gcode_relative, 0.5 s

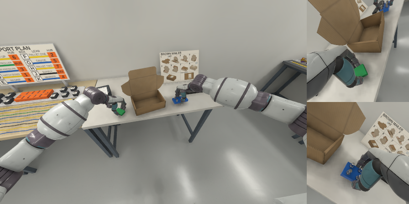R 763 -303 906, 0 0 -100, 99 17 0, 51, tips 22 21 153, 30 92 155, 6 92 154. L 708 182 882, -4 2 -100, -81 58 5, 39, tips 22 -29 153, 30 -88 155, 6 -88 155. Base. Head -7 45. Camera 176 -10 1483, 70 -9 -71, -12 -99 0

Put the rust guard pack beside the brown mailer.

T1 G91 G1 X0.4 Y-0.3 Z-28.7 A0.0 B0.0 C0.0 S35.7
T2 G91 G1 X-0.3 Y0.4 Z-7.1 A0.0 B0.0 C0.0 S23.7
